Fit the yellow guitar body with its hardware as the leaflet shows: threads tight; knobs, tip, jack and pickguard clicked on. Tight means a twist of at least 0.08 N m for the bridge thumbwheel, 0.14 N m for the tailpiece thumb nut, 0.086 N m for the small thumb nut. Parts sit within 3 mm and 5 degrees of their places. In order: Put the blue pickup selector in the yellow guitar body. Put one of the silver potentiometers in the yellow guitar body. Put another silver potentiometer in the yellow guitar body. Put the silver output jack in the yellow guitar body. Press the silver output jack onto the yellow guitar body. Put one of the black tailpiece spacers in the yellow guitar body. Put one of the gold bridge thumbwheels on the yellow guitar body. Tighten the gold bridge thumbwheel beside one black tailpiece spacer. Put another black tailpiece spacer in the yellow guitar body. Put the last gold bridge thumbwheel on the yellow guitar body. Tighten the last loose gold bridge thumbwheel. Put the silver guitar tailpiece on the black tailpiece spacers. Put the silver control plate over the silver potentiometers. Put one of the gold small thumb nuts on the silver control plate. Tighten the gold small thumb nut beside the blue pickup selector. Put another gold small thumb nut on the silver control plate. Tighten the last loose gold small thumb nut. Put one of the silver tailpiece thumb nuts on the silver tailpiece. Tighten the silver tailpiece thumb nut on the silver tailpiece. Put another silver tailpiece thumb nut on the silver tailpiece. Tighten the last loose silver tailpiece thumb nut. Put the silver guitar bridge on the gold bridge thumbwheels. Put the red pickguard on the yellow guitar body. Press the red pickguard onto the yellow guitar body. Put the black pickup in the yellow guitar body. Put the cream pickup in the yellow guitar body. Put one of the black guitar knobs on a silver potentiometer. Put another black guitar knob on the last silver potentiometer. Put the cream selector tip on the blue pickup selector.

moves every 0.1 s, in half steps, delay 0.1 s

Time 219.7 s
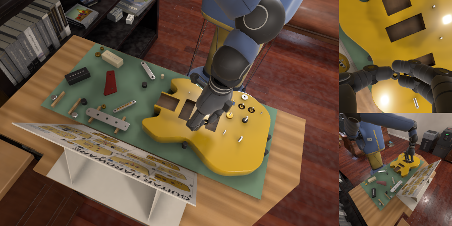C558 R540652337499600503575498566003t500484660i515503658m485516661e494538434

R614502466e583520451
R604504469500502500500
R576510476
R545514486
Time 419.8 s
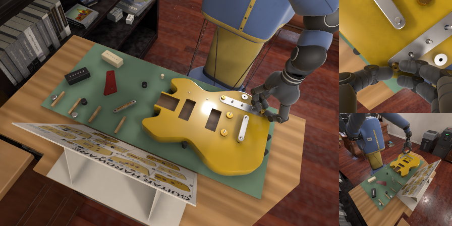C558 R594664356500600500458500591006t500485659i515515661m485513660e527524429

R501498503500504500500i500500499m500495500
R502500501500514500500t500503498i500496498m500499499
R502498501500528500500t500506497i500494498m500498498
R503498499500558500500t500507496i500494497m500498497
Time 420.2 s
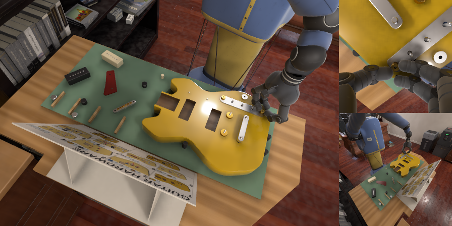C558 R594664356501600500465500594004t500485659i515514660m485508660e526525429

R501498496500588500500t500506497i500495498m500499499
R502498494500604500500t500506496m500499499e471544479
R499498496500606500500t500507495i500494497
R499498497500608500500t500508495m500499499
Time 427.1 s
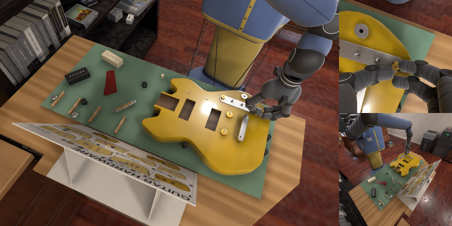C558 R592664353500600500599500485001t500486659i515514660m485505657e510548420

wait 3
R502498501
hold
hold
Ri500491496m500499500
Rt500506496i500493497
R504500506500498500500t500502499i500497499
R506500506500492500500t500499500i500501500m500501500
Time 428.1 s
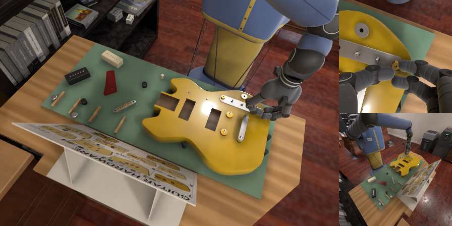C558 R592664353500600500599500485000t500487659i515514660m485504657e510548420

R509500510502458501500t500498500i500502500m500503500
R511500510502420501500t500497500i500504500m500505500
R512498508500398500500t500496500i500504500m500505500e524462511
R510496508500392500500t500496499m500509501e527458514
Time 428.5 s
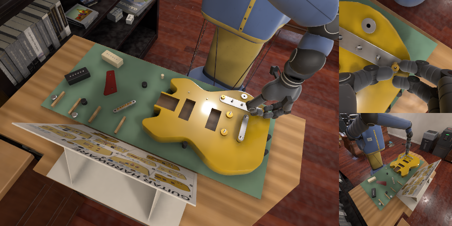C558 R593664354500600501599500514005t500484660i515516660m485506657e512545421

R508496507500394500500i500500499m500509502e527460514
R506498506500396500500i500499500e525462513
R504498506500394500500i500499500m500504502e524460515
R502498507501396498500t500501500
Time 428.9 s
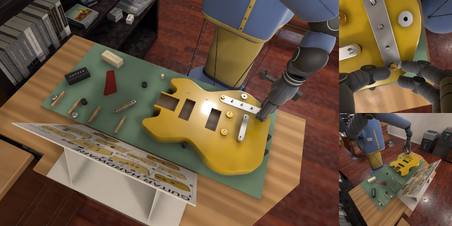C558 R594664355499600500560500580014t500480659i515518660m485515659e518536424

R501498509501394498500e526462518
R501498509500392500500e531458519
R501498509500396500500e532462518
R500500506500434500500e516480510
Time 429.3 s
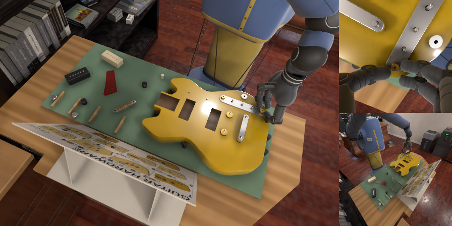C558 R595664357499600501486499599014t500481659i515518660m485517660e525527428

hold
R500498500
hold
hold
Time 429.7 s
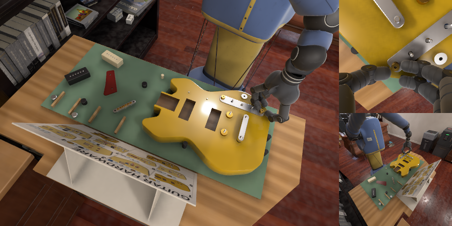C558 R594664357499600501458499591014t500481659i515518660m485517660e527524429

hold
Rt500505500i500495500m500495500
hold
R499498502500502500500t500505500i500495500m500495500
Rt500504500i500500499m500495500
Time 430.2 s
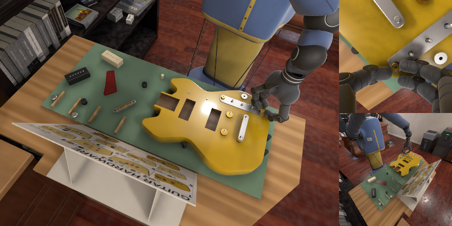C558 R594664357499600501459499591008t500484659i515515661m485514660e527524429

R499498502498502499500t500499499m500495500
R499500502498504499500t500500499i500499499m500498500
R499498502501514498500t500502498i500496499m500500499
R503498499500528500500t500506497i500494498m500498498
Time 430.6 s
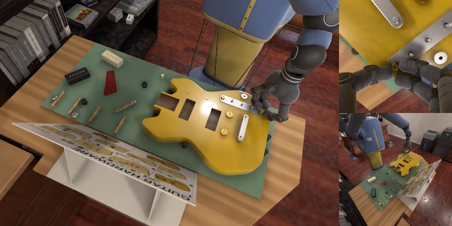C558 R594664357500600500461500592005t500484659i515515660m485509660e526524429

R501498496500560500500t500505498i500496499m500499499
R501498496500592500500i500496498m500499499e474538482
R499500496500604500500t500505497i500495498
R499500497500606500500t500506496i500494497m500498499
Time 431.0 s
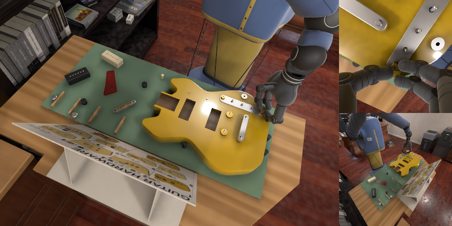C558 R595664356500600500501500600004t500485659i515514660m485508659e522529427

R499498497500606500500t500507496e469546481
R496498499500606500500i500494497m500498499
R496498501500604500500e474544484
R495500502500606500500
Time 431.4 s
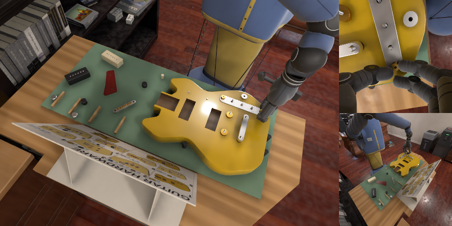C558 R594664354500600500570500571003t500485659i515514660m485506658e516538423

R497498503500606500500e476544485
R496498505500606500500
R498498506500580500500
R502498507500538500500
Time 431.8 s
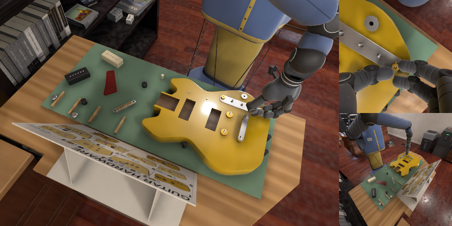C558 R592664354500600500600500502002t500485659i515514660m485506657e511547421

hold
hold
R501498503500500500500
hold
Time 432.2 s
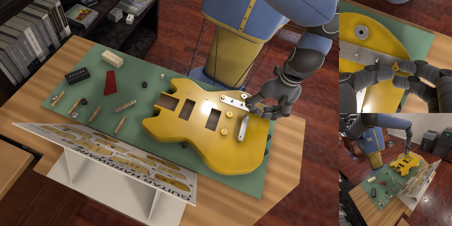C558 R592664354500600500599500485002t500485659i515514660m485506657e509549420

Rt500508496i500492497m500499500
hold
R502498501500500500500
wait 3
R505500504500496500500t500507496e506494500
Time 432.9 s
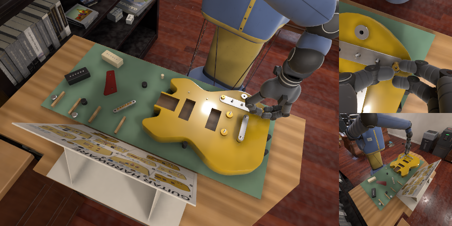C558 R592664354500600500599500484001t500486659i515515661m485505657e509549420

R507500505502486501500t500503498i500496498e514484503
R511500506502452501500t500499500i500501500e521474505
R513498507500416500500t500498500i500502500m500502500e525466509
R513498507500398500500t500497500i500504500m500504500e526462511
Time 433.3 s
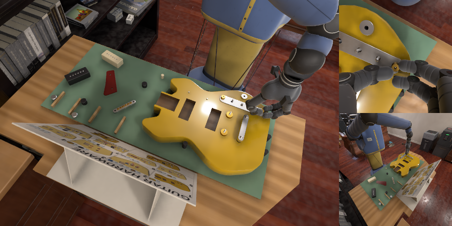C558 R592664354500600501600500507003t500484659i515515661m485505657e512545421

R511498506500392500500t500497500i500505500m500505500e528462512
R508498507500392500500t500497499i500503500m500509501e527462514
R504496506501394498500i500500499m500508502e524462515
R502496507501394498500m500506502
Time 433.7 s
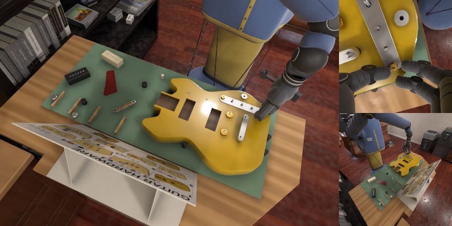C558 R594664355500600501566500575013t500480659i515519661m485512658e518537424

R502498507500394500500t500501500m500503502
R503500510498392499500t500501500m500502501e532460518
R501500509499392497500e533458520
R499498508501400498500e529464519
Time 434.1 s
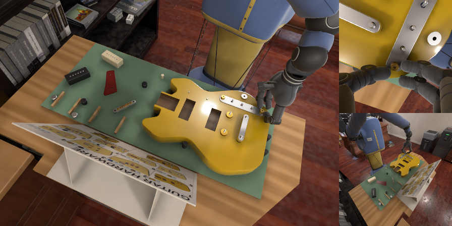C558 R595664357500600501494499600014t500480659i515518660m485517660e524528427

R498498506500438500500
hold
hold
R502498501t500501500m500499500
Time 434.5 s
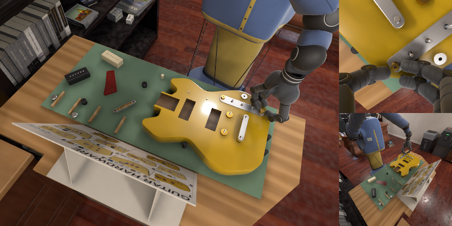C558 R594664357500600501458499591015t500481659i515518660m485517660e529522430

Rt500505500i500495500m500495500
Rt500505500
Rt500505500i500495500m500495500
R500498500498502499500t500504500i500501500m500495500
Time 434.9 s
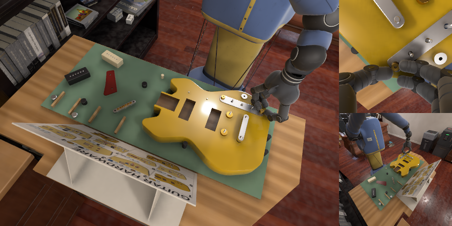C558 R594664357500600501458499591007t500485659i515515660m485513660e529522430

Rt500499500i500501500m500495500
R499498502498504499500t500500499i500498499m500500499
R500498500500514500500t500502498i500495498m500500499
R501498498500528500500t500506497i500494498m500498498
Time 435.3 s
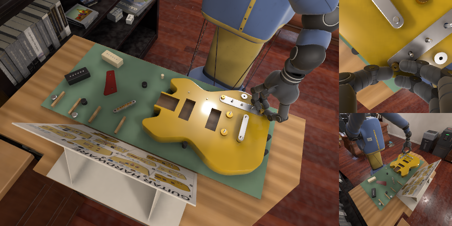C558 R594664357500600500461500592005t500485659i515515660m485509659e528522430

R501498498500554500500t500508496i500494497m500496498
R501498496500580500500t500505497i500496498m500498499
R499498496500596500500i500495498e469540479
R499498497500598500500t500506496i500494497m500499499
